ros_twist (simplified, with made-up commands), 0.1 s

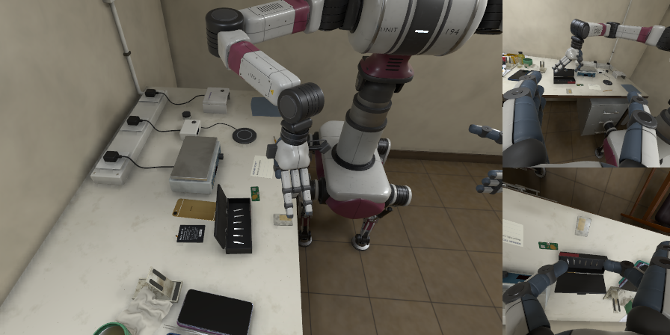R 545 -354 155, 9 -6 -99, 94 34 7, 51, tips 0 -37 134, 23 102 130, 0 32 131, -23 100 132. L 558 49 305, -22 -97 -9, -97 21 12, 126, tips 0 76 145, 23 -74 147, 0 -74 147, -23 -74 147. Camera 1028 -404 701, -70 -5 -71, -7 100 1

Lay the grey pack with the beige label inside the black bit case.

right_twist: {linear: {x: -0.001, y: 0.029, z: -0.177}, angular: {x: 0.15, y: 0.16, z: -0.49}}
right_gripper: {position: 0.049}
right_thumb: {thumb_x: 0.000, thumb_y: 0.012, thumb_z: -0.018}
right_index: {index_x: 0.000, index_y: 0.000, index_z: 0.000}
right_middle: {middle_x: 0.000, middle_y: 0.000, middle_z: 0.000}
right_ring: {ring_x: 0.000, ring_y: 0.000, ring_z: 0.000}
left_twist: {linear: {x: 0.000, y: 0.000, z: 0.000}, angular: {x: 0.00, y: 0.00, z: 0.00}}
left_gripper: {position: 0.126}
left_thumb: {thumb_x: 0.000, thumb_y: 0.000, thumb_z: 0.000}
left_index: {index_x: 0.000, index_y: 0.000, index_z: 0.000}
left_middle: {middle_x: 0.000, middle_y: 0.000, middle_z: 0.000}
left_ring: {ring_x: 0.000, ring_y: 0.000, ring_z: 0.000}
